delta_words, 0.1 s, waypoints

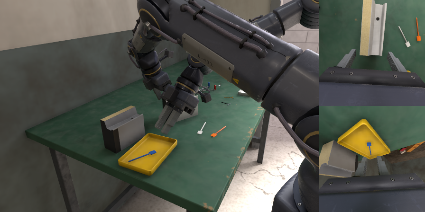R -7 319 579, -55 78 -32, 51 0 -86, 26. L 9 315 782, 33 93 19, 51 0 -86, 84. Camera 405, -2 40 92, 100 5 0

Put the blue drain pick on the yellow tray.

R right 19 up 23 away 3 tipaway 0 L left 9 up 37 near 11 tipaway 0
